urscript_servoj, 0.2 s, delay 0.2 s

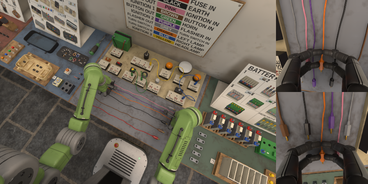R joints -1 -25 70 61 46 -129 48, 476 -188 7, 7 1 -100, 100 -1 7, 0, tips 18 -8 131, 18 5 132, -18 12 130, -18 -11 130. L joints 10 -19 57 73 50 -133 40, 478 261 8, 10 0 -99, -99 0 -10, 0, tips 18 8 132, 18 -5 132, -18 -12 130, -18 11 130. Torso joints 724. Base. Camera 297 -50 790, 29 16 -94, 46 -89 -1
servoj([-0.0216, -0.4375, 1.2274, 1.0727, 0.8098, -2.2443, 0.8348]) # right
rq_move(255) # right
set_thumb([0.018, -0.008, 0.131]) # right
set_index([0.018, 0.005, 0.132]) # right
set_middle([-0.018, 0.012, 0.130]) # right
set_ring([-0.018, -0.011, 0.130]) # right
servoj([0.1716, -0.3301, 0.9943, 1.2786, 0.8791, -2.3264, 0.6924]) # left
rq_move(255) # left
set_thumb([0.018, 0.008, 0.132]) # left
set_index([0.018, -0.005, 0.132]) # left
set_middle([-0.018, -0.012, 0.130]) # left
set_ring([-0.018, 0.011, 0.130]) # left
set_torso([0.724])
set_base([0.000, 0.000, 0.0000])

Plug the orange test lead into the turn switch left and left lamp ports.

servoj([0.0431, -0.4603, 1.2805, 1.1118, 0.9127, -2.1754, 0.8804]) # right
set_thumb([0.018, 0.008, 0.119]) # right
set_index([0.018, -0.019, 0.113]) # right
set_middle([-0.018, -0.009, 0.116]) # right
set_ring([-0.018, 0.010, 0.116]) # right
servoj([0.1763, -0.2998, 1.0727, 1.2508, 1.0577, -2.3528, 0.8624]) # left
set_thumb([0.018, -0.002, 0.125]) # left
set_index([0.018, 0.010, 0.122]) # left
set_middle([-0.018, 0.001, 0.123]) # left
set_ring([-0.018, -0.001, 0.123]) # left
